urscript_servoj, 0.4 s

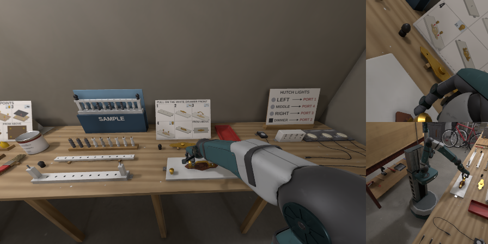R joints -27 7 119 17 0, 495 244 905, 0 0 -100, 89 46 0, 5, tips 4 33 124, 25 61 125, 7 44 70. Torso joints 476. Base. Head 12 31. Camera 28 191 1451, 84 17 -52, 20 -98 0
servoj([-0.4796, 0.1182, 2.0839, 0.2946, 0.0036])
rq_move(242)
set_thumb([0.004, 0.033, 0.124])
set_index([0.025, 0.061, 0.125])
set_middle([0.007, 0.044, 0.070])
set_torso([0.476])
set_base([0.000, 0.000, 0.0000])
set_head([0.2015, 0.5434])

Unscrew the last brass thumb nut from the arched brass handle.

servoj([-0.4787, 0.1195, 2.0832, 0.2935, 0.0029])
rq_move(244)
set_thumb([-0.002, 0.034, 0.125])
set_index([0.032, 0.061, 0.126])
set_base([0.000, 0.000, -0.0004])
set_head([0.2008, 0.5453])
